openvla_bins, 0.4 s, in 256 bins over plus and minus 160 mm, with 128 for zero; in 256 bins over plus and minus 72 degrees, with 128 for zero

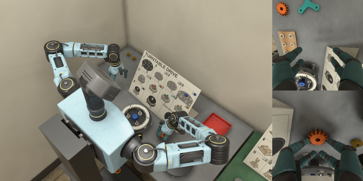R 139 238 1437, -33 47 82, -34 75 -57, 40, tips 19 -28 130, 19 29 131, -19 11 127, -19 -11 127. L -110 -68 1527, 4 62 79, 70 -58 42, 78, tips 19 47 131, 19 -47 131, -19 -47 131, -19 46 131. Base. Camera 1310, -4 -61 -79

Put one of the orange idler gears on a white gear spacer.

128 119 117 128 128 128 57 128 128 128 128 128 128 128 128 128 128 128 128 128 128 128 128 128 128 177 128 128 128 128 128 128 128 128 128 128 128 128 128 128 128
